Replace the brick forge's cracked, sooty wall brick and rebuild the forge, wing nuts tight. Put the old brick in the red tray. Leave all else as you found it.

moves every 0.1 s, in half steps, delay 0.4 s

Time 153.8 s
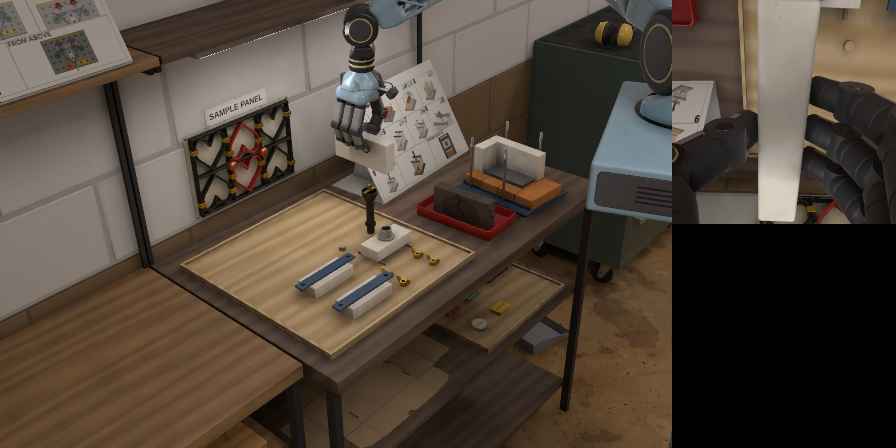C531 R506699682498600500430499429026t500473675i530522678m500522678r470522678e606579664

R595452540e582468490
R596456542497502499500
R595458545497502499500
R595462545499502498500
R596464547502504499500e572480482
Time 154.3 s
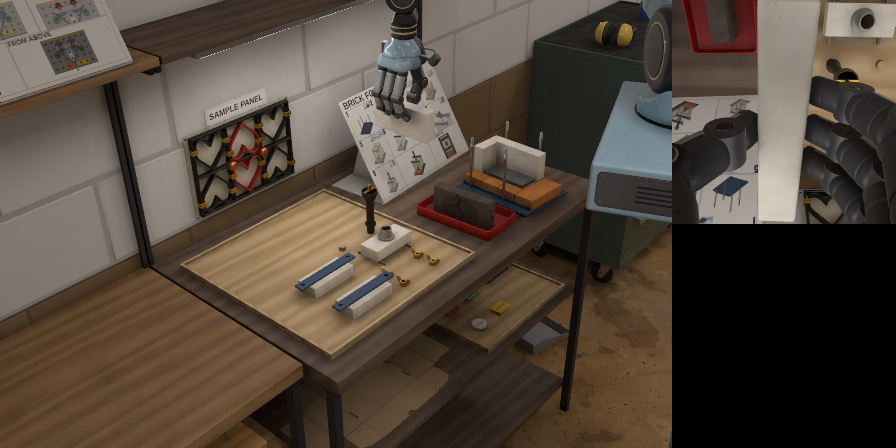C531 R534683692499600500428499431026t500473675i530522678m500522678r470522678e635565663

R598472546e573490483
R600480546499502498500e569494484
R600490546499502498500e563498485
R598504546500504500500e559506487
R591530542e551518492
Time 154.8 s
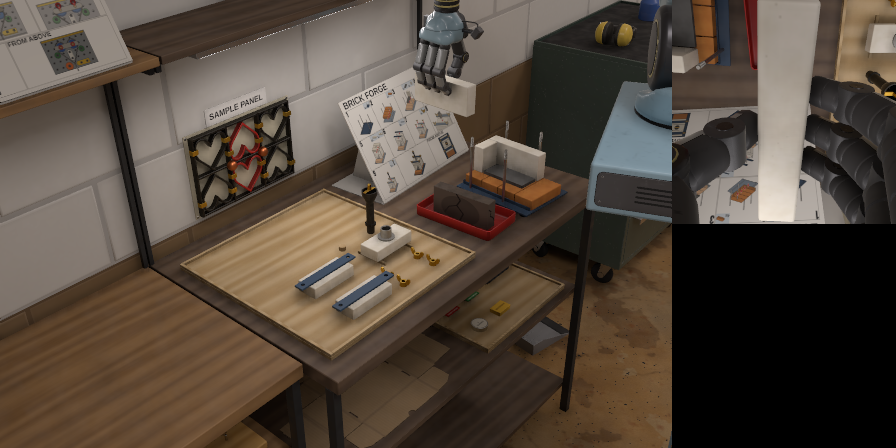C531 R557674704499600500426499432026t500473675i530522678m500522678r470522678e652559659

R582554538e541534499
R561578530499502498500e527548510
R539592519e512554516
R518596508e499554519
R505586501e494550517
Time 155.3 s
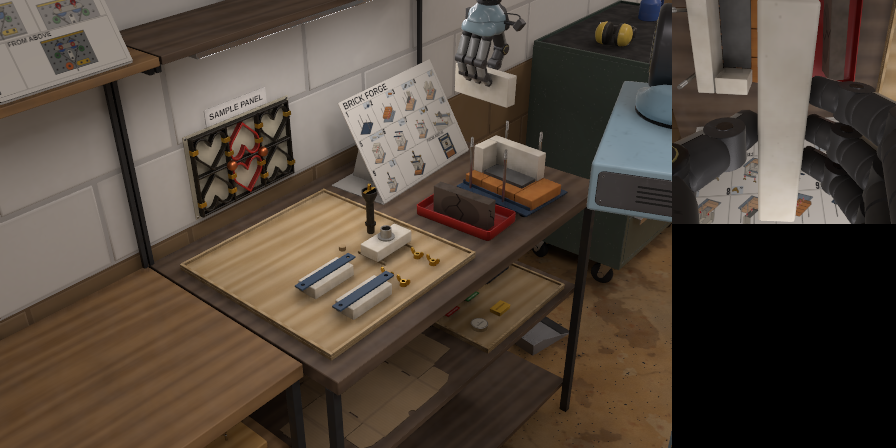C531 R583677716499600499425498434026t500473675i530522678m500522678r470522678e670560655

R499564498
R498542497
R498518497
hold
R500498500
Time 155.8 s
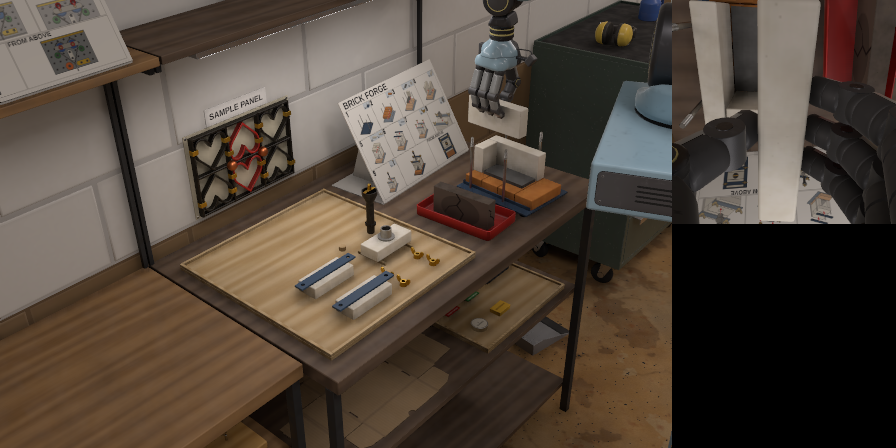C531 R591702720499600498425498434026t500473675i530522678m500522678r470522678e673575660

R500498500
R500500500
R499510498
R496524498
R497536499e497526506
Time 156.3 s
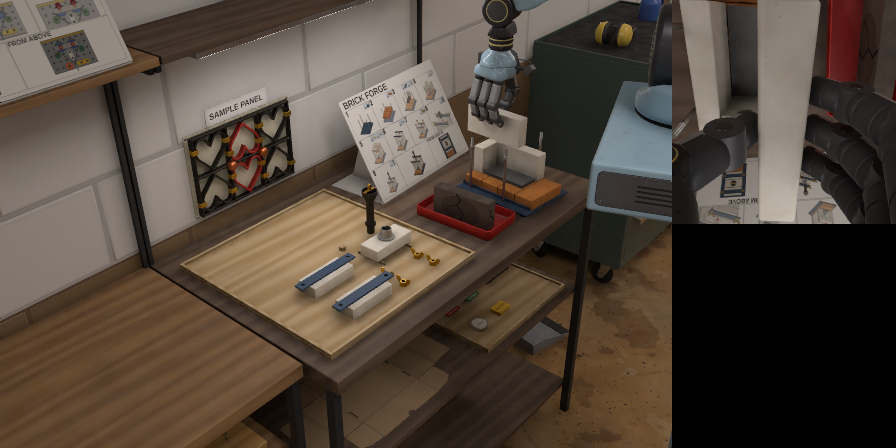C531 R591706720499600499425499434026t500473675i530522678m500522678r470522678e672578661

R500542500e500532507
R502546499e495528507
R499546498e495530507
R498550497
R500550500
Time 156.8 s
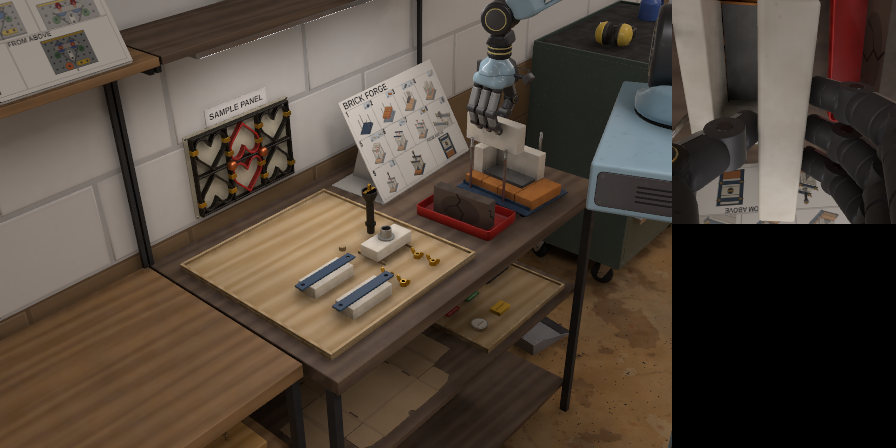C531 R590712720499600499425499434026t500473675i530522678m500522678r470522678e671581662

R500556500
R500558500e494540506
R500550500
R503536501
R502526499503500501500
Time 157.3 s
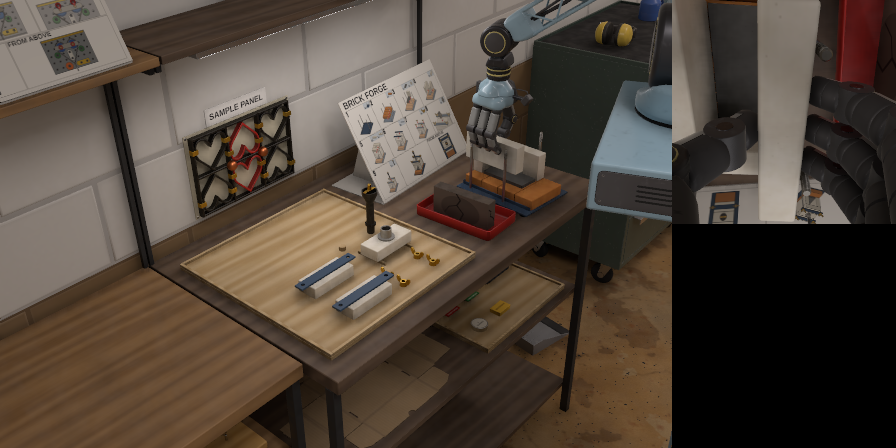C531 R590726720499600499425499434026t500473675i530522678m500522678r470522678e669591664

R500516500
R500506500
hold
hold
R502500499t500512496i500493498m500492498r500493498
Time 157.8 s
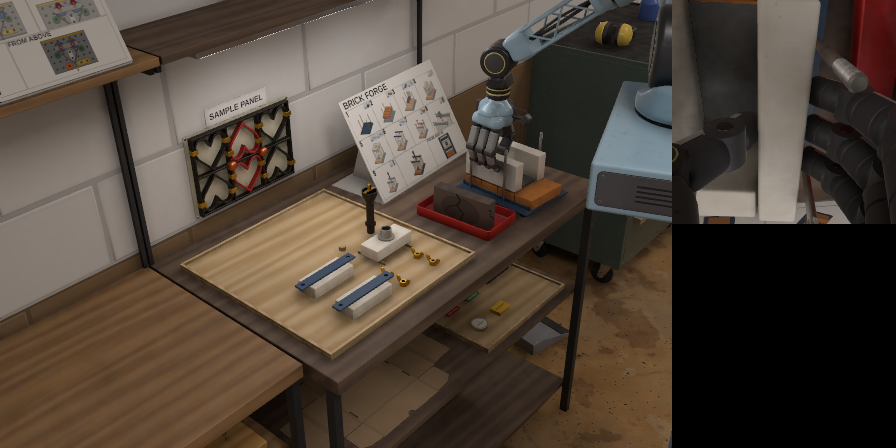C531 R591738720499600499425499434026t500473675i530522678m500522678r470522678e667599666

Rt500501500i500499500m500499500r500499500
Rt500499500i500501500m500501500r500501500
hold
R500502500t500499500i500501500m500501500r500501500
Ri500501500
Rt500495500i500505500m500505500r500505500
Rt500490500i500512500m500512500r500512500
Rt500487501i500514500m500515500r500515500
Rt500487500i500513500m500514500r500514500
Rt500487500i500512500m500512500r500512500
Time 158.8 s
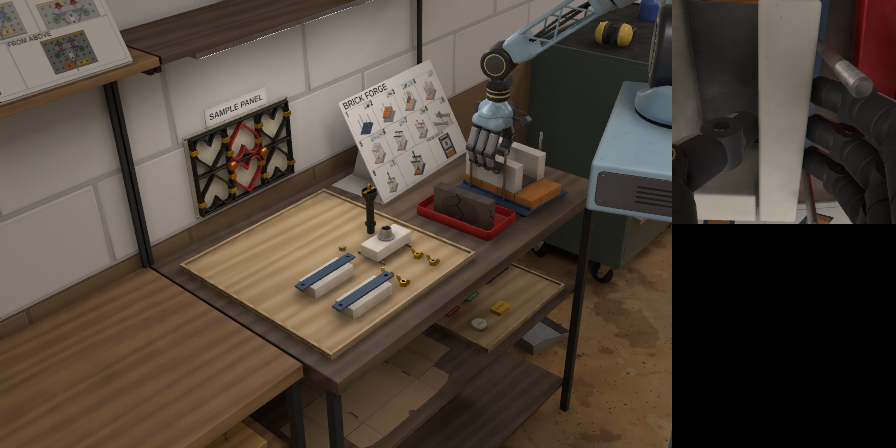C531 R591739720499600500425499434031t500470675i530525678m500524678r470524678e666600666

Rt500488500i500511500m500510500r500510500
Rt500492500
Rt500497500i500504500
hold
hold
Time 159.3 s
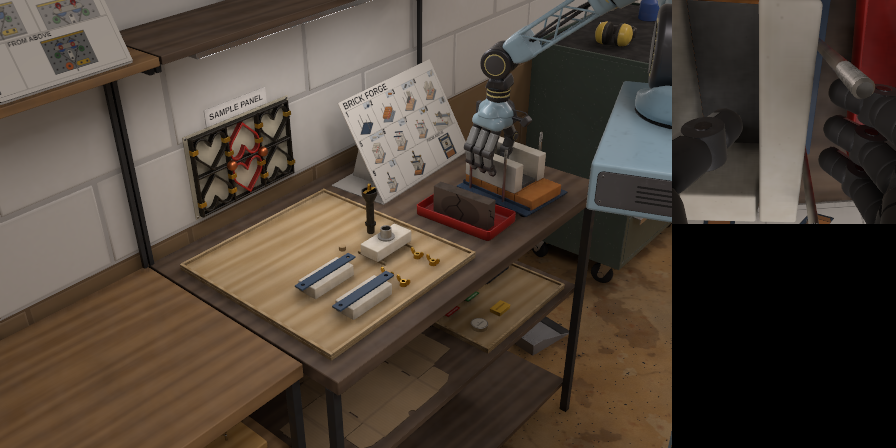C531 R591739720499600500425499434065t500455676i530542678m500542678r470542678e666600666

R500490500
R499472498e508488498
R499452498
R498436497500502500500
R485436481500506500500
R465448455499514498500e493454495
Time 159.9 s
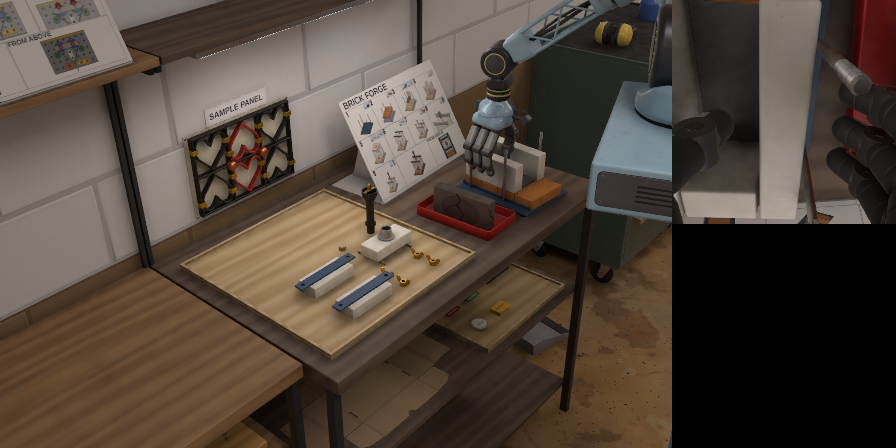C531 R591738720499600500425499434075t500450676i530548678m500547678r470547678e666599666

R449470435497522499500
R439492422498528501500
R433508416500530500500e454478508
R432516412499530498500e450490510
R432518414497530499500e448492509
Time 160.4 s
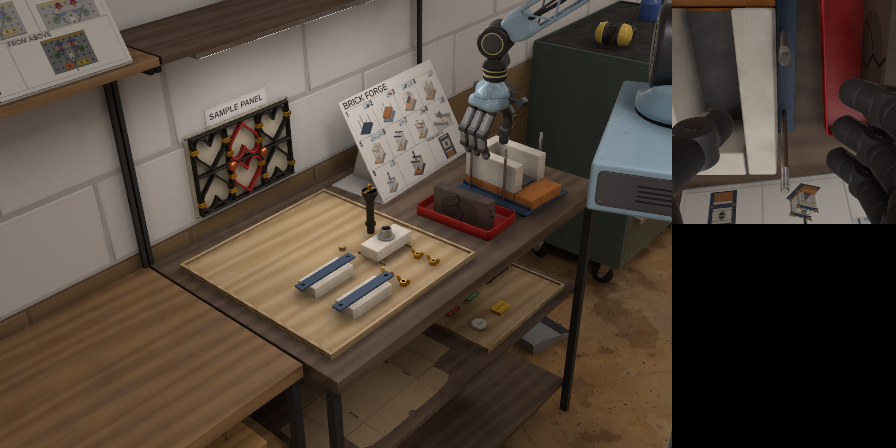C531 R586723713499600500420499441075t500450676i530548678m500547678r470547678e667588664

R433516416498530501500e440492509
R432516414498530501500e438494508
R434518413500530500500e438500508
R434518413500530500500e435506507
R432518414498530501500e430510506
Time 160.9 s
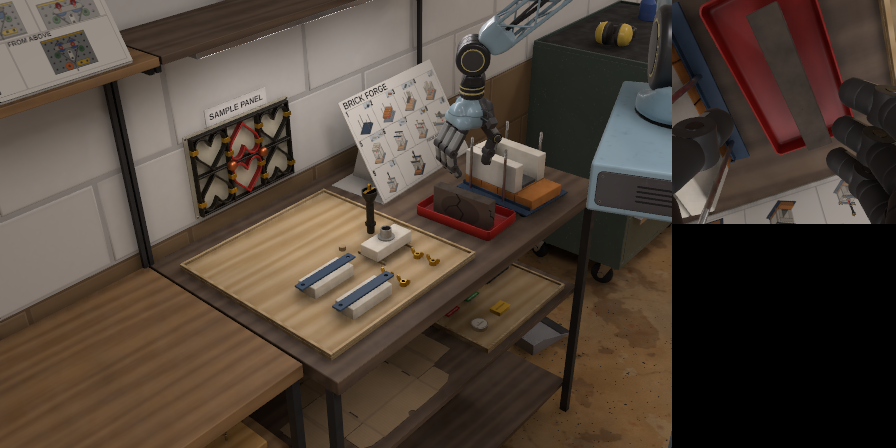C531 R568726690500600500406500466075t500450676i530548678m500547678r470547678e655582666

R432518414498530501500e429510504
R434518413500530500500e428514502
R433516416500530500500e424516500
R432516414498530501500e423522498
R432516414498530501500e424522495
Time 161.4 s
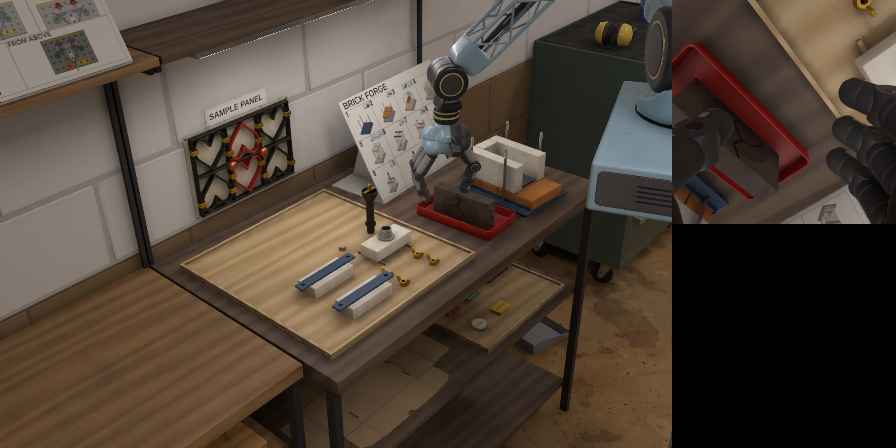C531 R550731667499600500400499494075t500450676i530548678m500547678r470547678e636582668

R434518413500530500500e423528494
R434518413500530500500e421530490
R432516414500530500500e421530487
R432518414500530500500e422532485
R433518416500530500500e419534479
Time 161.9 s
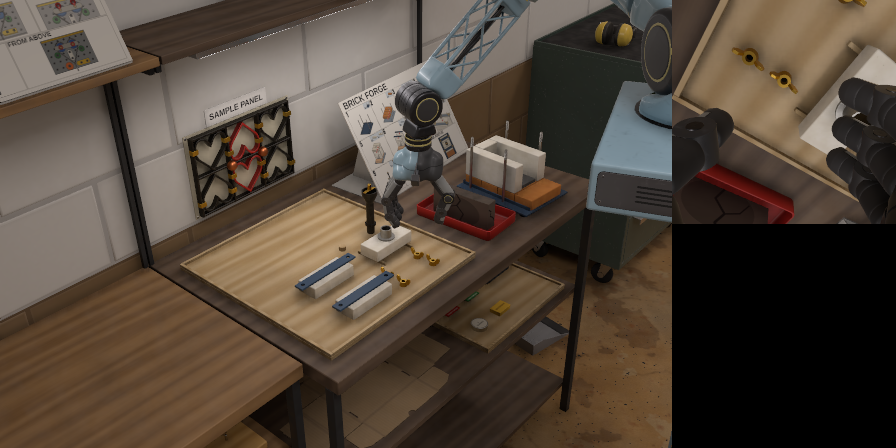C531 R530736641500600500403500526075t500450676i530548678m500547678r470547678e611588667

R432518414498528501500e423534477
R432516414498528501500e422536473
R437516418500528500500e426536471
R442516427501526502500e432536470
R456518442501520502500e446530478
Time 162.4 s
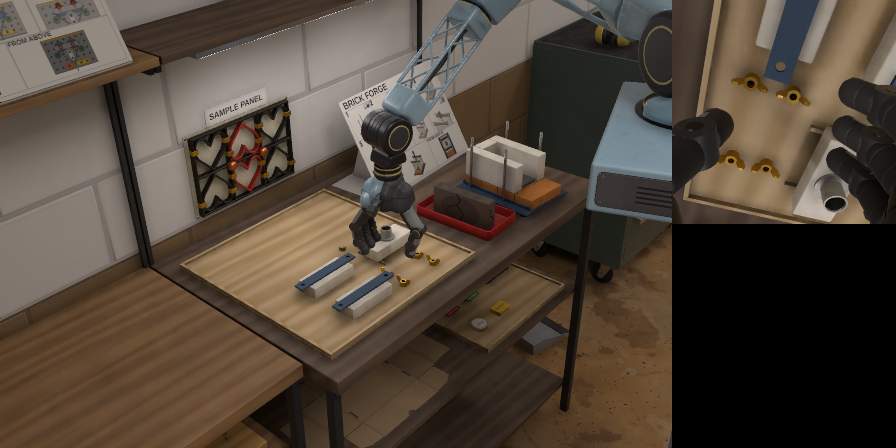C531 R513740620501600500414500550075t500450676i530548678m500547678r470547678e593595663

R472520463500512500500
R485516481498506501500
hold
R500502500
hold
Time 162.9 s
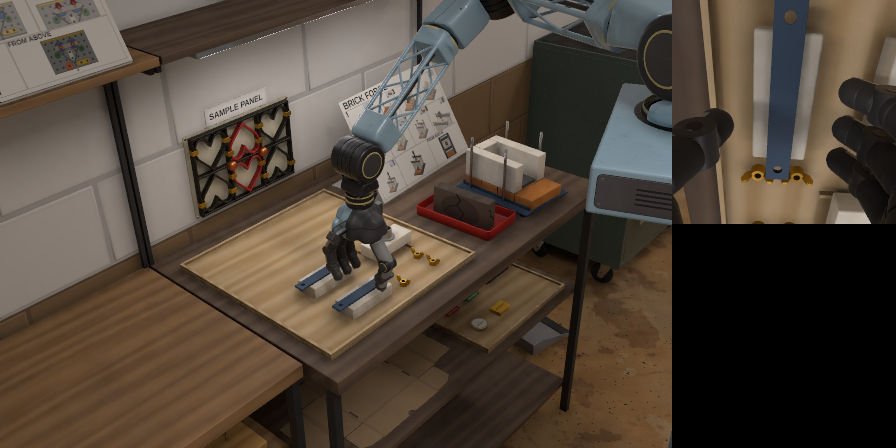C531 R498746600501600500428500569075t500450676i530548678m500547678r470547678e572606654

R500500500
R500506500
R500518500
R500530500
R500540500e493530495
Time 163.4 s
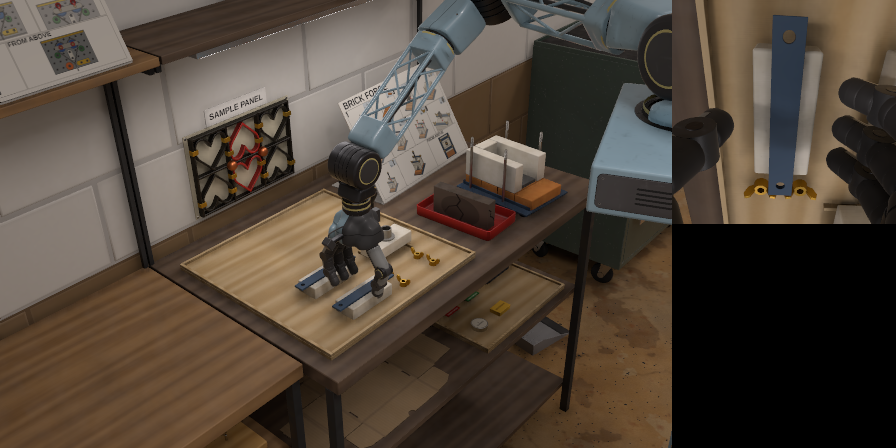C531 R498747599500600500428500570075t500450676i530548678m500547678r470547678e571607654

R502542499e495534496
R500534500e495526496
R500522500e499516498
R500508500
hold
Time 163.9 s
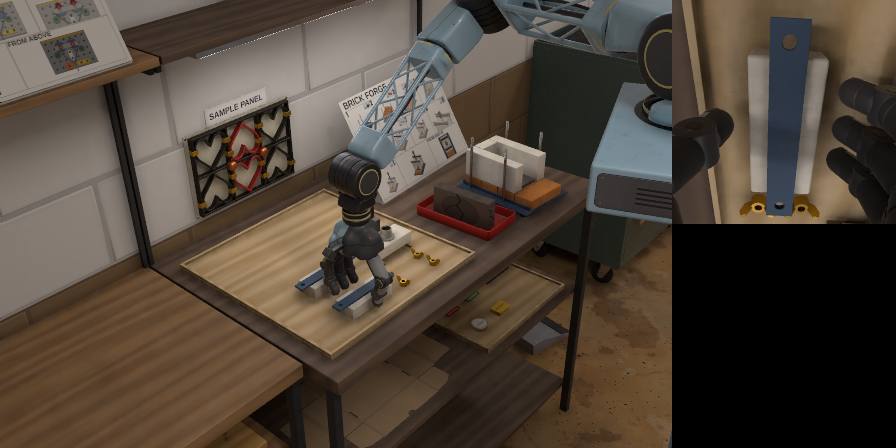C531 R498754599501600499428501570075t500450676i530548678m500547678r470547678e570611653

hold
hold
Rt500504500i500496500m500496500r500496500
Rt500505500i500495500m500495500r500495500
Rt500505500i500495500r500495500
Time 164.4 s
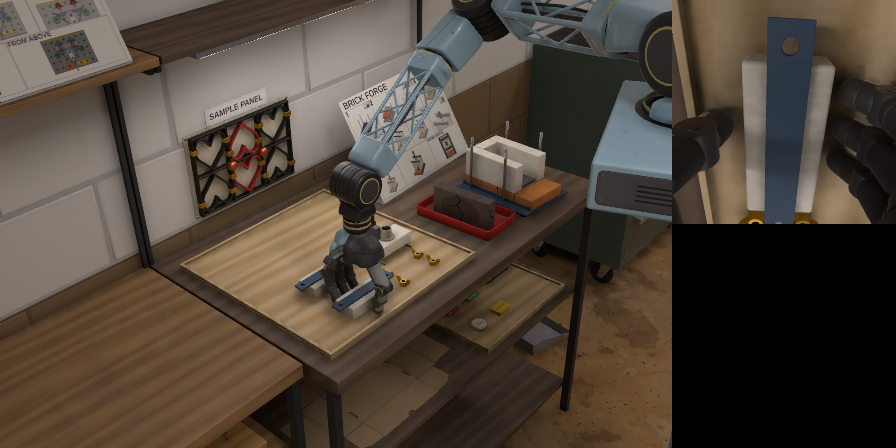C531 R498758599500600500428500570075t500450676i530548678m500547678r470547678e569615653

Rt500505500i500495500m500495500r500495500
Rt500505500i500495500m500495500r500495500
Rt500505500i500495500m500495500r500495500
Rt500505500i500495500m500495500r500495500
Rt500505500i500495500m500494500r500495500
Rt500505500i500495500m500494500r500494500
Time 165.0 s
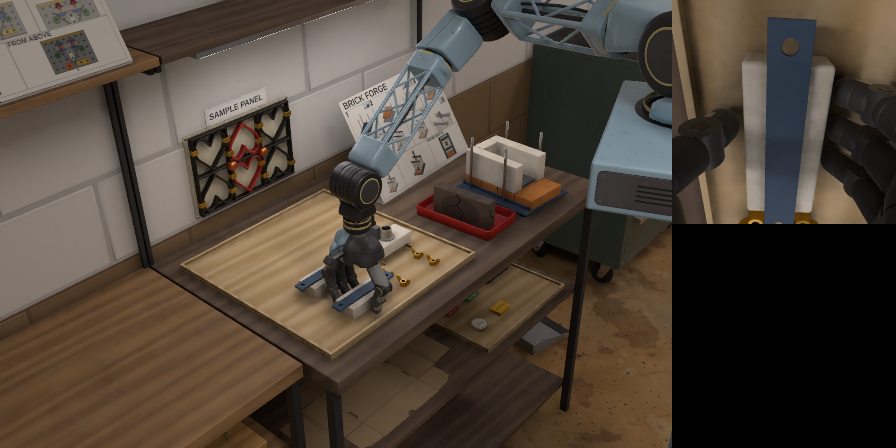C531 R498758599500600500428500570064t500455676i530542678m500542678r470542678e569615653

Rt500505500i500500499m500499500r500499500
Rt500505499i500497499m500497499r500497499
Rt500515496i500492498m500492498r500492498
Rt500525492i500486497m500485496r500486496
Rt500527492i500485497m500484496r500485496
R500490500t500527492i500484497m500484496r500484496
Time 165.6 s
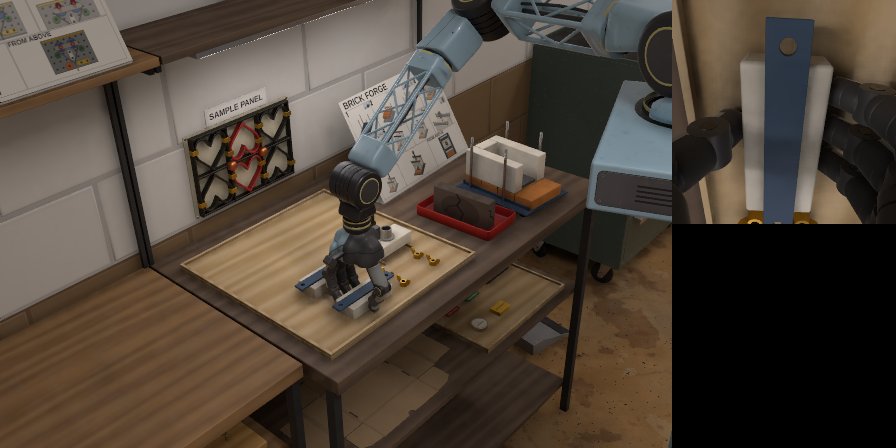C531 R497758599500600500428500570051t500462676i530536678m500536678r470536678e569615653

R500476500i500485497
R504460507
R515444522e525458516
R529442543
R545452566500502500500e565454532
R555462579e577464534
R558470585e581466532
